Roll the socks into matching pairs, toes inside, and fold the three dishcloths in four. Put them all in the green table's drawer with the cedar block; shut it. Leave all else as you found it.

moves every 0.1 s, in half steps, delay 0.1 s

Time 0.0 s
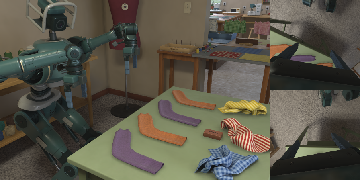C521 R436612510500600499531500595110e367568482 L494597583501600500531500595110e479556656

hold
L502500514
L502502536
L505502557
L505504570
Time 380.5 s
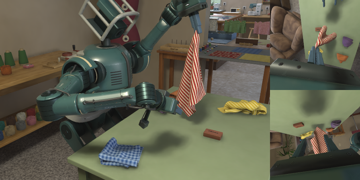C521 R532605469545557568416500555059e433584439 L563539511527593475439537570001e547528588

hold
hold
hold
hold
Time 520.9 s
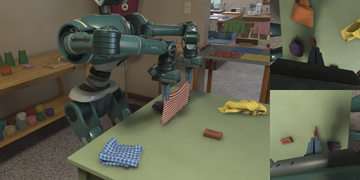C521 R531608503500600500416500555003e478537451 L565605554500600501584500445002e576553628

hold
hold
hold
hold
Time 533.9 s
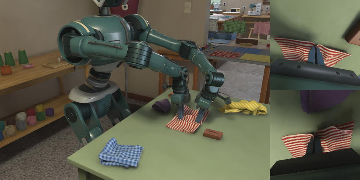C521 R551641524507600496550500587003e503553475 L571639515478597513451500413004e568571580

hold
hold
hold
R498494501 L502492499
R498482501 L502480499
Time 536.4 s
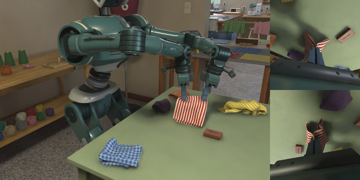C521 R554615520509600500506500600003e498540469 L576613519475597501494500400003e575560593

R526488492500462500500e504496507 L518486517500462500500
R533486492499462498500 L519488518501462502500
R537486490499462498500 L522488522501460502500
R538488492499462498500 L524490522502460499500
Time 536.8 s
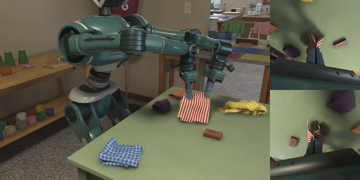C521 R560612518509600502478500598003e499540470 L580610523475597494522500402003e577559600

R539490491499460498500 L524490522502462499500
R539490491499460498500 L522490522500462500500
R538492492499462498500 L522492522500462500500
R536494493499462498500 L520494520500462500500
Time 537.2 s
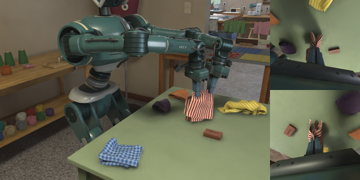C521 R568610516508600504452500588003e502542474 L585607527478597488548500412003e577558607

R533494495499460498500 L519494518500462500500
R527494494499462498500 L517494515500462500500
R524496496499462498500e514502522 L515496512500462500500
R517498496499462498500 L510498508500462500500
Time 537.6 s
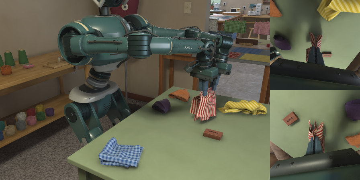C521 R575608515506600506430500571003e505544478 L589606531482597482571500429003e578558613

R511498498499462498500 L508498504500464500500
R505498497500476500500 L504498502500476500500
hold
hold
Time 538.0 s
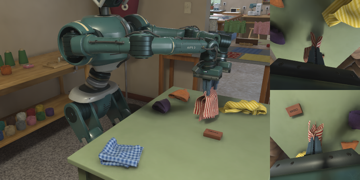C521 R577608515505600507416500555003e506545480 L590606532486597478584500445003e577558616

hold
hold
hold
R500500500
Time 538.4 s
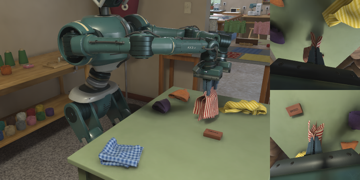C521 R577608515505600507417500555003e506545480 L590606532486597478584500445003e577558616

hold
hold
hold
hold
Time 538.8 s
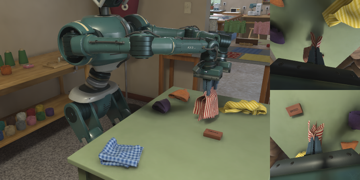C521 R577608515505600507417500555003e506545480 L590606532486597478584500445003e577558616

hold
hold
R502502499491498489500 L503502501494498487500
R502504499482500476500 L503504501486498476500
R500502500480500470500 L501504502480500470500
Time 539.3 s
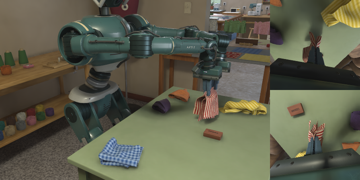C521 R577609515513599501417510554003e504543478 L591606532494596474583490446003e577558619

R497502499480500470500 L500504500479500468500
R499504498480500470500e490474488 L500504500480500470500
R497504499480500470500 L498502501480500470500
R497502499480500470500 L500502500480500470500
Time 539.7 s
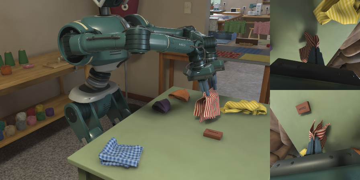C521 R577609515535593487422536551003e502538475 L590607532515590460578464449003e576559629

R499502498480500470500 L500502500480500470500
R501500497480500470500e501480509 L502498499480500470500
R502500499482500473500 L504496499481500472500
R502498499487500484500 L503498501488500482500
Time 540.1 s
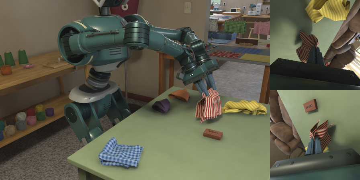C521 R577609515554580476432559544003e502535476 L591607532534578448568441456003e573562635

hold
L502500499
hold
hold
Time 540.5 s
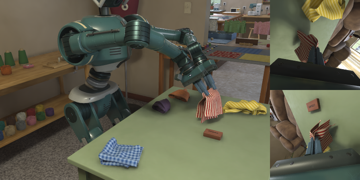C521 R577609514556579474434561543003e502534476 L591607531536576446566439457003e573563636

hold
hold
hold
hold
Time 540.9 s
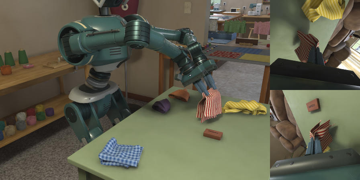C521 R577609514556579474434561543003e502534476 L591607531536576446566439457003e573563636

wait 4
R493504507503502501500 L493504507501500502500
R483510514504504502500 L486510514504502502500e498490508
R477516520505504504500 L478514522505504504500e496490512
R474516522505504504500 L477514523505504504500e494500516
R472518523505504504500 L475518524505502504500e494502516
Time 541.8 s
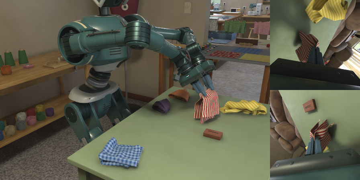C521 R574611518554581475433559546003e502536477 L587609534533579448567441454003e572562639

R471518524505504504500 L475518524505502504500e493504512
R469520525506504506500 L475520524508504504500e494502513
R467522527507504507500 L472522526509506506500
R467526529507506507500 L472524526509506506500
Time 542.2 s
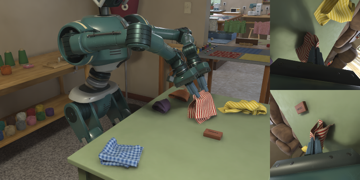C521 R568615523551583477433554551003e503538477 L582613539529582451567446449003e571562642

R468526528507506507500 L473524525507506507500
R474520522507506507500 L477520520507506507500
R481514515508504504500 L481514515508504504500
R490508507 L491508508505502504500
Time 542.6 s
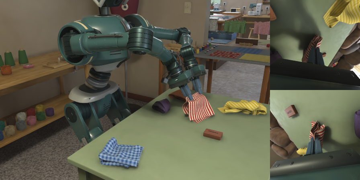C521 R562620528545587480433548556003e504541478 L577617544523586454567452444003e570563644

R497502502501502502500
L503500501500500500500
hold
hold
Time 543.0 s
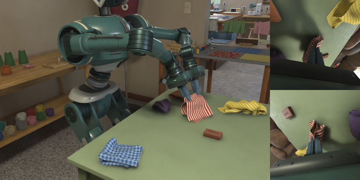C521 R561620529545587481433547557003e504541478 L576618545522587455568454443003e570563644

hold
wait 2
R504484495500498500500 L503482498
R509466492 L507466493500498500500
R511452488500498500500 L512452490
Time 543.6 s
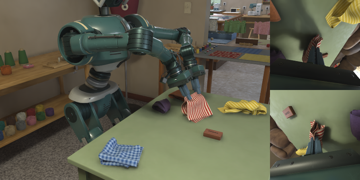C521 R562617528545587481432547557003e504539477 L577615544522587455568453443003e570562643

R513450487498498501500e489468491 L514450488498498501500
R516456485498496501500e489468495 L517456486498496501500
R523468480 L521468481e510482486
R532484472498498501500 L528484474499496498500
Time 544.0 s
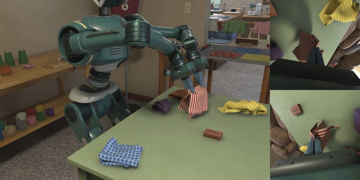C521 R565608525545588481431547555003e502534476 L580606541522587455569454445003e572558641

R542494462497498499500 L540494466497496499500
R557500453497496499500 L554502455
R570500442498496497500 L567502446497498499500
R577500435 L575502439496496498500
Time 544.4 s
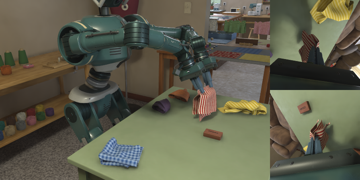C521 R577607515545587481429548552003e501536475 L591605532523586454571453447003e575559632

R578500434496498498500e507518507 L573502437496496498500
R575500439496496498500e512516514 L571502441496496498500
R566500447496496498500 L564500448496496498500
R550500460 L548500461
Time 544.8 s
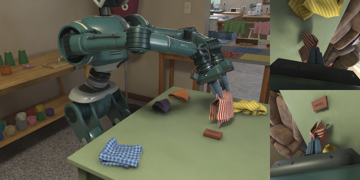C521 R592608503546587480428549550003e503540477 L605606519525585453572451450003e577560619

R534502472497498499500 L533502473499496498500
R511506491 L512506492499498498500
R492512506499500498500 L492512506
R477520515 L478520517
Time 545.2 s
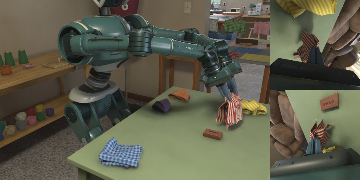C521 R595609500546586480428550549003e504543478 L609607517526584453572450451003e577561616

R469526523 L469526523e497504528
R464530526 L466528525500502500500
R463528527501502502500 L464528526
R463526527 L464526526503502501500
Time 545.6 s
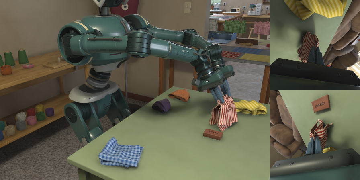C521 R588615505547586480429550549003e503543476 L602612522526584452571450451003e576563622

R464522526503502501500e498494497 L467522527
R464522526504502502500e498496497 L464520526502502503500
R464520526502502503500 L463520527502502503500
R461522528502502503500 L463520527
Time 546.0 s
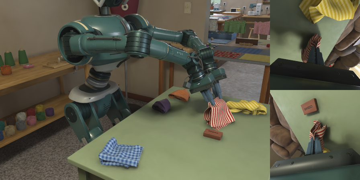C521 R581619510545587481429549551003e503543475 L595617527524585454571452449003e575564627

R461522528502502503500 L464520529503502501500
R460522526 L463520527
R460522526501500502500 L463522527502500503500
R458524528501502502500 L461524528502500503500
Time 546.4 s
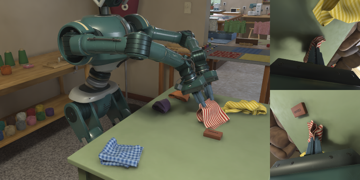C521 R572624516544588481429547552003e502545474 L586622533523586455572453448003e573566632

R461524528502502503500e503504505 L461522528503502501500
R461522528 L461522528e494498521
R462520525501502502500 L463520527501502502500e493500522
R462522525 L463518524e492504520
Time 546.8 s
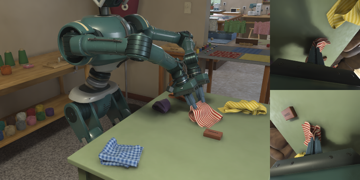C521 R564628522543588482429546554003e503546475 L578626538522587455571454446003e572567637

R460522526 L463522527
R458522528 L461522528502502499500
R460522526500502500500 L460522526
R463520524 L463520524
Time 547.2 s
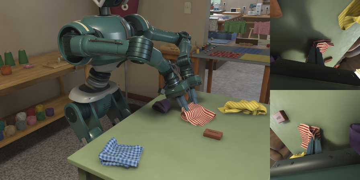C521 R556633528543588482429546554003e504549477 L570631544522587456571455446003e570569641

R466518520 L468516521
R475514517 L478512517
R485510510501502502500 L486508512
R493506504 L492504506
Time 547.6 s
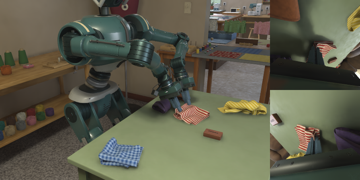C521 R551636532543588482430546555003e505552478 L565633548522587456571455446003e568570644

R496502501
L500500500
L502500499500502500500
hold
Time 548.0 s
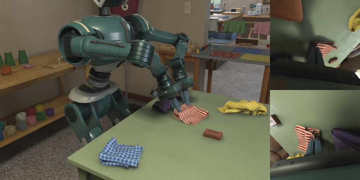C521 R550636532543589482430545555003e505552478 L565634548521587455570455445003e568570644

L501500502
hold
R497502502499500498500 L495502503
R492504506 L492504506501500497500
R490506507499500498500 L493504507
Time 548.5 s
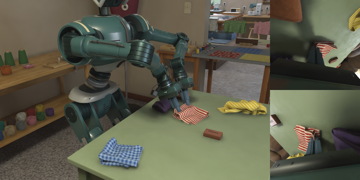C521 R550636532544588482430546555003e505552479 L564634548521587455570455445003e568571645

R491504504499500498525 L493504507499500498525
R494504502
hold
R501500502
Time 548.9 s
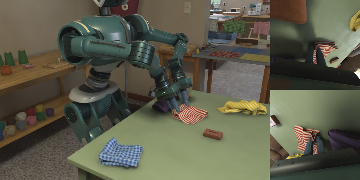C521 R548637533544588481431547555021e505553479 L563635549522586455569453445019e567571645

hold
hold
hold
hold
R491482504 L494482506
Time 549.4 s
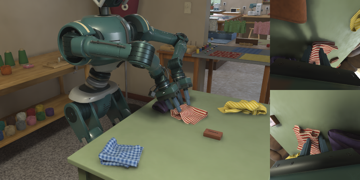C521 R548637533544588481431547555028e505553479 L563635549522586455569454445028e567571645

R484464508 L490464514
R481454508e499466498 L489454519e497472521
R482454505500500500503 L496456519e496470519
R487456494507498503500 L508466516507496503500
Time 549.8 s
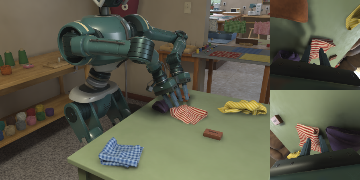C521 R545628534545588481431547555031e505547478 L561626553522586455569453445028e566566649

R490460481512496504500 L522476512513494506500
R492462462515496504500 L537484505515494509500
R489462447516496506504 L552486502515494509500
R487462434516496506500 L562486500517492508500
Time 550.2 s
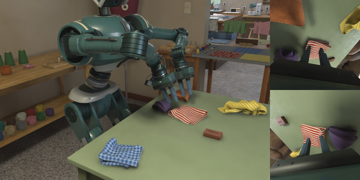C521 R542620527542591491428539557035e496541466 L568622554519592465574463444028e568563648

R486464425516496506500 L570486497516492506500
R486464418516496506500 L576486495514492507500
R485464416518496505505e403482437 L578488494515492509500
R486468418517496503500e405484448 L575490494517494508500
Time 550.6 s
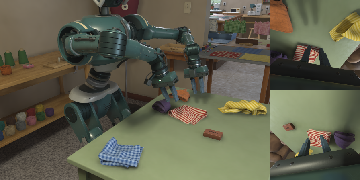C521 R539612510537593504424528559040e477537450 L584619554515596477579474445028e571561641

R487472422515496504500 L569492492516494506500
R488476431515496504500 L565494493516492506500
R490480442516496506504 L554496495516492506500
R492486459514496507500 L538498499516494506500
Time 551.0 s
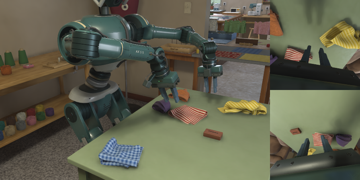C521 R536607496533593516422518560044e460537443 L597618552511599489583485447028e575560632

R494492473513496506500 L524498501514494507500
R497496488509498503500
L503500501503498501500
hold
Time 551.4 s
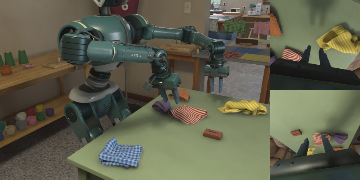C521 R536606492530593523420511559044e456539442 L600617552508600496585491448028e576559627

hold
L508528497501498502503
L516556495502498503500e501516483
L517570493503498505500e500520478
